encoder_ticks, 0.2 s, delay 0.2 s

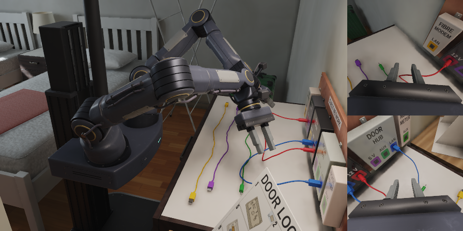R joints -1 56 45 86 84 -92 113, 586 -107 132, 47 -50 -72, -72 -70 1, 34. L joints 13 41 38 99 82 -76 112, 582 251 131, 51 54 -67, 73 -68 0, 34. Torso joints 404. Base. Camera 547 -897 610, -27 85 -44, 95 30 0
2039,2681,2564,3024,3007,1005,3336,34,2200,2515,2476,3176,2976,1185,3327,34,404,0,0,2048

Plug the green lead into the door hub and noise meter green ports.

2047,2703,2533,3031,3057,922,3504,34,2202,2560,2448,3163,3010,1075,3472,34,404,0,0,2048
